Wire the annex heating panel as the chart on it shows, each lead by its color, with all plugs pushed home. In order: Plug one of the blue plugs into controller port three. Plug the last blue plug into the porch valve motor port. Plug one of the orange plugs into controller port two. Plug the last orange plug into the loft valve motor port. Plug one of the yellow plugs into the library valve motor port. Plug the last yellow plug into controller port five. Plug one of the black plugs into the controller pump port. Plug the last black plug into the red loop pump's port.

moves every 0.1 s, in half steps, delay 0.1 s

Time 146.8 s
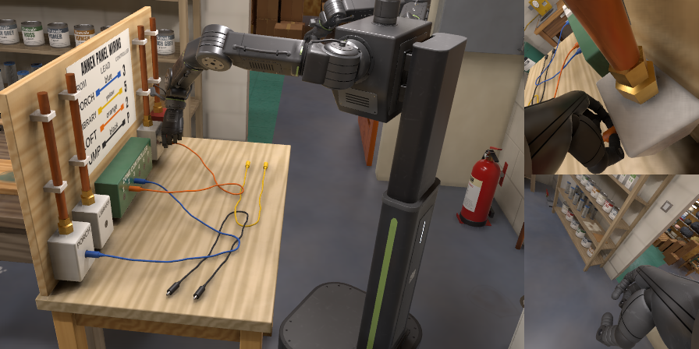C528 R550623719489599495459500591013t514522590i514557592m505536562r492533556l482533550e641575709 L435670608492597522503479598002t514472590i516452592m506463553r492464547l482465543e476583570

hold
hold
hold
L493498499
L490498499
L487498502
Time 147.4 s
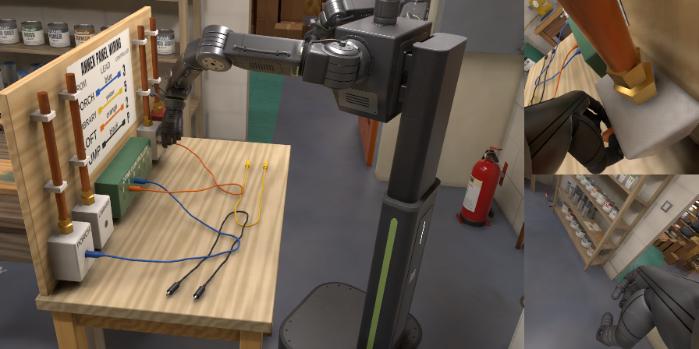C528 R550623719489599495459500591013t514522590i514557592m505536562r492533556l482533550e641575709 L434670608492597521503479598002t513472590i516452592m506463553r492464547l482465543e476583570

L485498503
L485498503
L483498504t506482490i504519485
hold
L490498502
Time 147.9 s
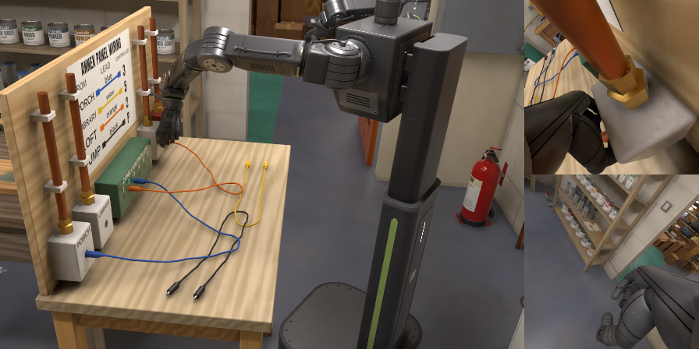C528 R550623719489599495459500591013t514522590i514557592m505536562r492533556l482533550e641575709 L432670608492597521503479598002t512472590i515452592m506463553r492464547l482465543e477584571

hold
hold
hold
L496498499500500500500t503491496i502511493
L501498496t500501500i500501500
L504492495i500499500
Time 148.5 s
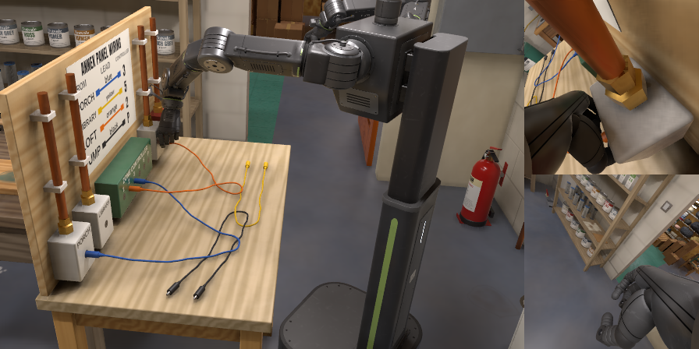C528 R551623719489599495459500591013t514522590i514557592m505536562r492533556l482533550e640575709 L432669608492597521503479598002t513472590i517451592m506463553r492464547l482465543e477584571

L508486494t500502500i498499500
L521468491t500502500i499498500
L535450490t500503500i499498499
L552442494500508500500t501506500i499493499m500501503r500500502l500501503
L566444503499518502500t501504500m500500505r500501503e504438483
